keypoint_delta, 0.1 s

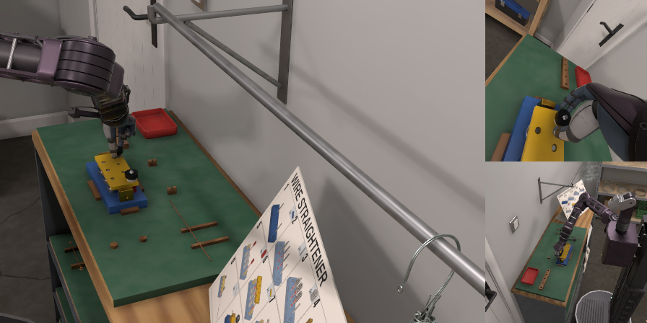R -270 756 1446, 0 100 0, 2 0 100, 31, tips 12 17 104, 21 61 105, 5 60 105, -8 33 53, -18 33 48. Base. Camera 841, 1 47 88, 100 -3 0

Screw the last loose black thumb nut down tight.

R501500500503500511499499490t501505500i499495500m500496500r500501503l500500502 B500500500
